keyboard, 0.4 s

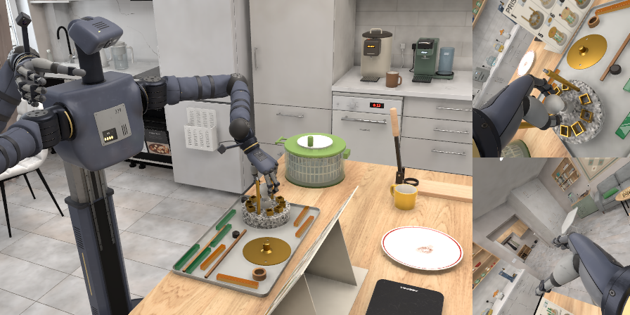R -369 219 960, 92 13 -37, -37 -5 -93, 96, tips 15 -12 123, 21 106 124, 4 106 125, -13 107 122, -28 104 102. L 55 754 1465, 11 99 9, -64 0 77, 48, tips 15 -15 125, 24 -77 125, 6 -78 126, -10 -43 57, -22 -42 51. Camera 866, -2 40 92, 100 6 0

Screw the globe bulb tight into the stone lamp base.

L> d1 r1 s1 q35 z4 index 0 1 0 ring 0 3 5 little 0 1 7
